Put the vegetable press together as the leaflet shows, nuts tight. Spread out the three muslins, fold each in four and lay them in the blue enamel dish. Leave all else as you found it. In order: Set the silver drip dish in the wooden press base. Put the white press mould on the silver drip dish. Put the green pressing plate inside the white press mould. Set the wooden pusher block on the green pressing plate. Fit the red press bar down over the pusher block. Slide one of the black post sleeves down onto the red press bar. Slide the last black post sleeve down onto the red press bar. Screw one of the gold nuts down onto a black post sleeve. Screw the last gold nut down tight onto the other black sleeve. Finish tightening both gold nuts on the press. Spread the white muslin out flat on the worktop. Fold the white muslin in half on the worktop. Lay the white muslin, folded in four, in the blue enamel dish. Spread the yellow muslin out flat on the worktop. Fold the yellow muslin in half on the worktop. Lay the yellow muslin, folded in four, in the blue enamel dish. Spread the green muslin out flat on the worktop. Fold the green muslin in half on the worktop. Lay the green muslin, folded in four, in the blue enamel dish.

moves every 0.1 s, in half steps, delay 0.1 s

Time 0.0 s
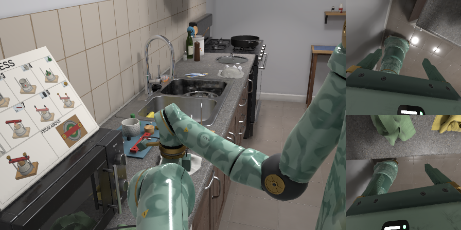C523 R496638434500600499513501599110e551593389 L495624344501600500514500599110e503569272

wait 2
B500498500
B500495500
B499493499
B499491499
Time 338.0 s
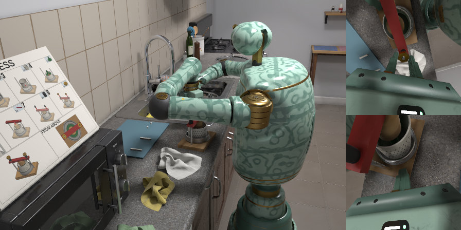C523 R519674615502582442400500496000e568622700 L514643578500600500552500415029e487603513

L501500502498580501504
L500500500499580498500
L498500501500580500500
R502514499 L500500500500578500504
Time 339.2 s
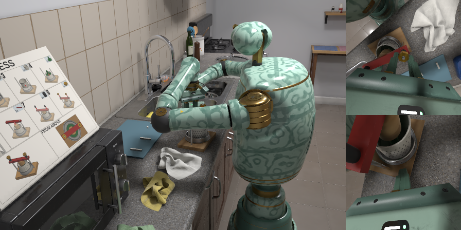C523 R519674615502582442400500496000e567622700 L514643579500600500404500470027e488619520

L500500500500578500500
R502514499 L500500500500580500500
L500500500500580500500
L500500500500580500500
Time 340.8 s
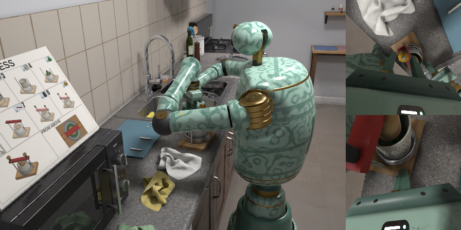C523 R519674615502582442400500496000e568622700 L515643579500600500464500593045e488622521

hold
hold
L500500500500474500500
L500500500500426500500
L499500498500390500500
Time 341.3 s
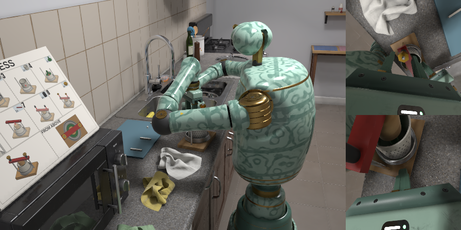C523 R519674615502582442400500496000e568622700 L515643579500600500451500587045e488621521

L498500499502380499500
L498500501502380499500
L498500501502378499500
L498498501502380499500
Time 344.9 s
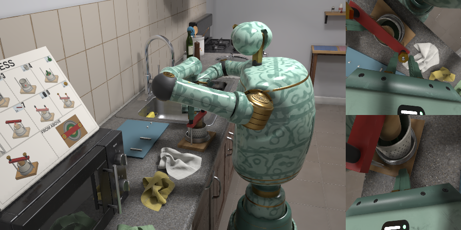C523 R519674615502582442400500496000e568622700 L515643579500600500495500400029e490586511

R502512499 L500500500500536500500
L500500500500530500504
L498500501500532500500
L500500500498550501500
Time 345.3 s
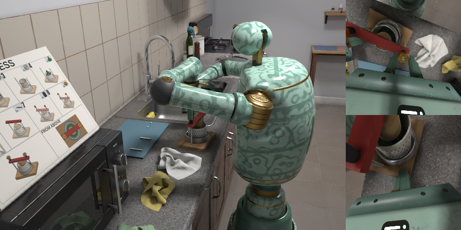C523 R519674615502582442400500496000e568622700 L515643579500600500474500403030e489588511

L500502500498570501500
L500502500500580500500
R502514499 L498502501500580500500
L498500501500580500504
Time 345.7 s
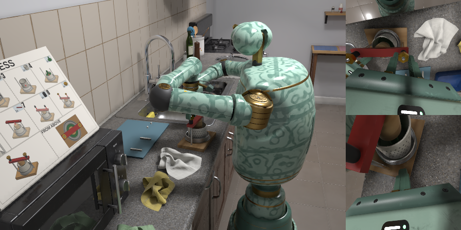C523 R519674615502582442400500496000e567622700 L515643579500600500431500428029e488594512

L500500500500486500504
L500500500500452500500
hold
hold
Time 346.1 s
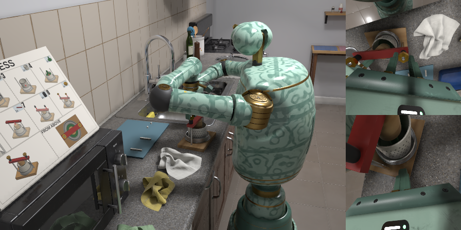C523 R519674615502582442400500496000e568622700 L515643579500600500430500429028e488595512

L500500500500500500504
L500500500500500500517
hold
hold
hold
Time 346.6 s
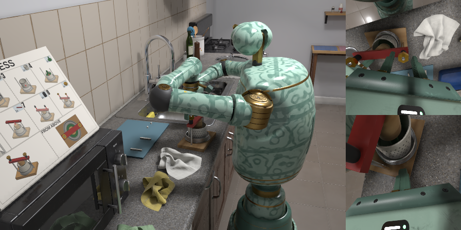C523 R519674615502582442400500496000e568622700 L515643579500600500430500429045e488595512

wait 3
L499500502
hold
L498500501
hold
hold
L500500500500492500500
L500500500500454500500
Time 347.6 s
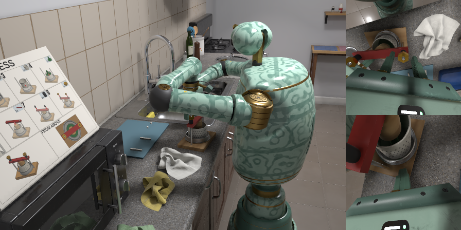C523 R519674615502582442400500496000e568622700 L514643579500600500431500427045e488595512

L501500502500412500500
L499500502502392499500
L498500501502386499500
L498500499500394500500
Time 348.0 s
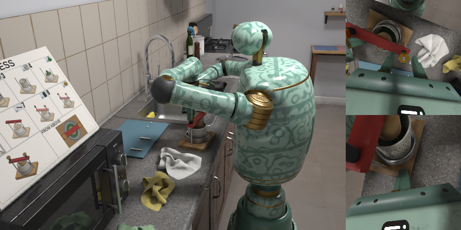C523 R519674615502582442400500496000e568622700 L515644579500600500496500400045e491585511

L500498500500432500500
hold
L500500500
L500500500500500500500
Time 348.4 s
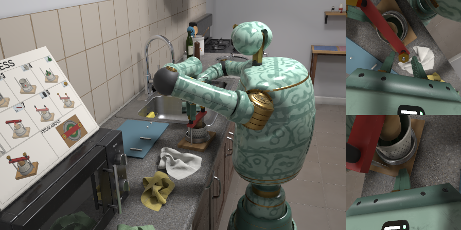C523 R519674615502582442400500496000e568622700 L515643579500600500526500404045e492580511

L500500500
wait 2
L498500501500500500493
hold
L498500501500500500493
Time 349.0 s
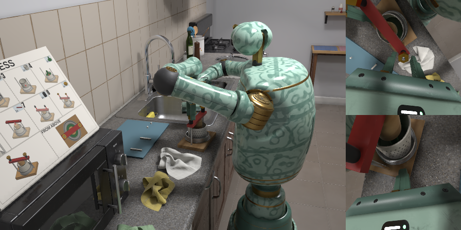C523 R519674615502582442400500496000e568622700 L515643579500600500527500404038e492580511

L500500500
L500500500500502500493
hold
L500500500500500500493
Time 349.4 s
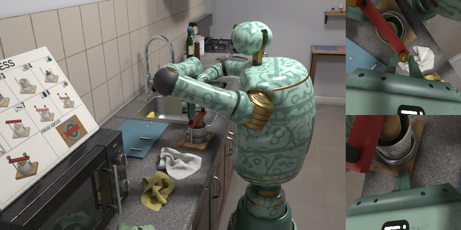C523 R519674615502582442400500496000e568622700 L515643579500600500526500403028e492580511

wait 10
L498500501500504500500
L498500501500514500500
L500500500500520500500
L501500502500522500500
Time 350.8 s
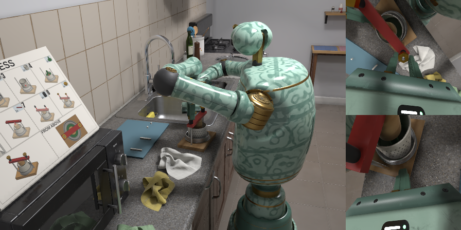C523 R519674615502582442400500496000e568622700 L514643579500600500522500402028e492581511

L500500500500522500500
L498500501500522500500
L498500501500524500500
L498500501500522500500
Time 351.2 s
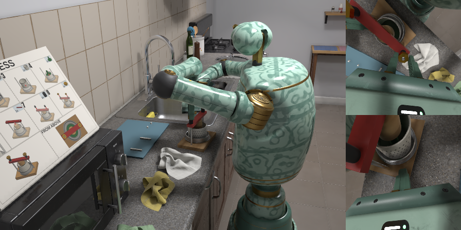C523 R519674615502582442400500496000e568622700 L515643579500600500507500400028e491583511

L501500502500518500500
L501500502500514500500
L501500502500510500500
L500500500500508500500
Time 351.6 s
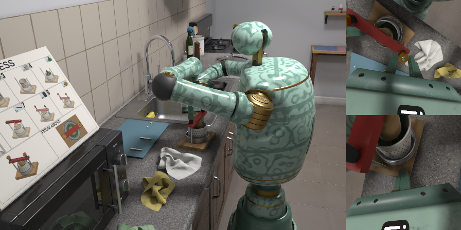C523 R519674615502582442400500496000e568622700 L514643579500600500495500400028e491584511

L500500500500498500500
hold
hold
hold
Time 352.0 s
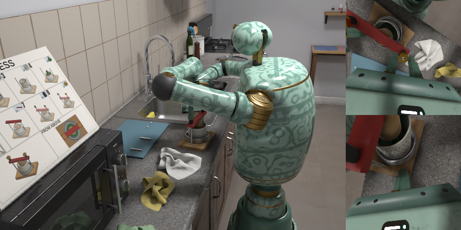C523 R519674615502582442400500496000e568622700 L515643579500600500494500400028e491585511

hold
L500500500500500500517
hold
hold
hold
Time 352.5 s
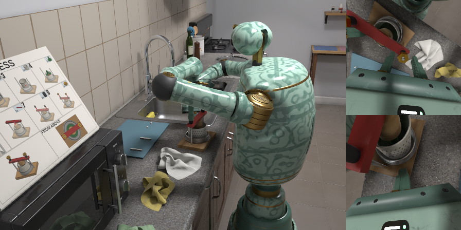C523 R519674615502582442400500496000e568622700 L515643579500600500494500400045e491584511

hold
L498500501500498500500
L499500502500496500500
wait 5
L500500500500500500460
